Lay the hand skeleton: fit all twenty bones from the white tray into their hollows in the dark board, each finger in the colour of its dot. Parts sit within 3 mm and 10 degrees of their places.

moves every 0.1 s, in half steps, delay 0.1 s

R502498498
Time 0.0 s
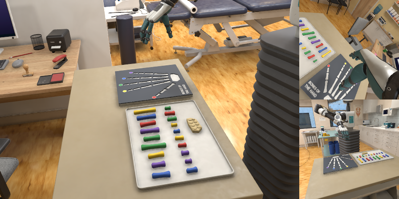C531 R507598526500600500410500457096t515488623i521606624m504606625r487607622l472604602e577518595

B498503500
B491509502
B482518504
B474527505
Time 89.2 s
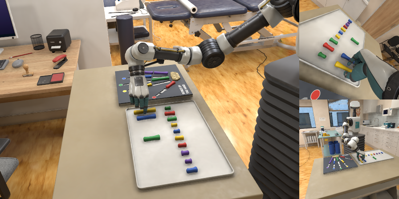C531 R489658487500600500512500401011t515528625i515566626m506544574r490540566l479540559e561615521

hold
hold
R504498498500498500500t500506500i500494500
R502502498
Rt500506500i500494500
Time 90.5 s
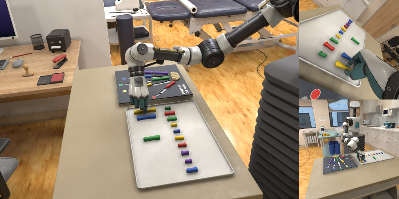C531 R489659488500600500512500401000t515536624i516557626m507544572r490540564l478540557e561615520

R506470506m500500497l501501498
R510454516500498500500m500500497r500500497l500501498
R519450542500496500500
R529456575500494500500m500500497r500501497l500500498
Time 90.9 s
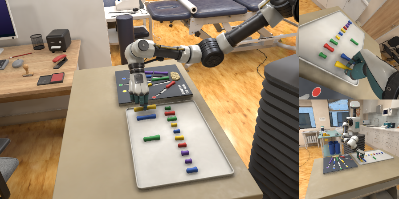C531 R489655489500600500513500401000t515536624i516557626m506544568r490540560l479540554e561614522

R540470607500492500500
R546484625500490500500t502512496m500500497r500501498l500501498
R550492635500490498500
R552496637500490498500
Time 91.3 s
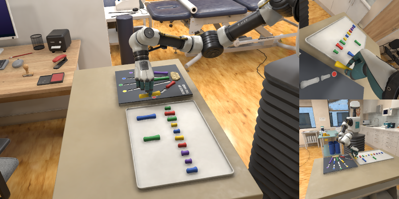C531 R495649507499600500518501402000t515536624i516557626m507544565r490541558l478541552e566611542

R550496635500490500500m500501498r500501499
R546498623498490500500
R540504605500492500500
R531514579500494498500r499502499
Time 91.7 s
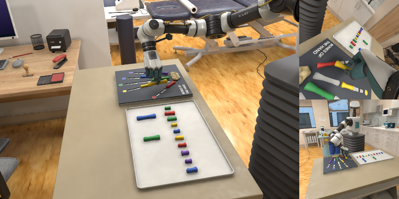C531 R505649533500600500524500403000t515536624i516557626m507545563r490542556l478542551e574598564

R521520550500496500500
R510522522
R504516506
hold
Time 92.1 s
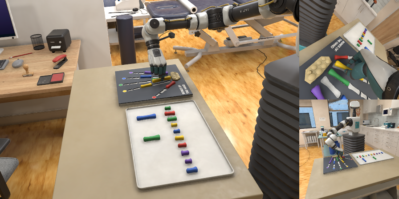C531 R509653544499600500527500404000t515536624i516557626m507545562r489543556l478542551e577593569

R504498498502500498500
R504496498
hold
hold
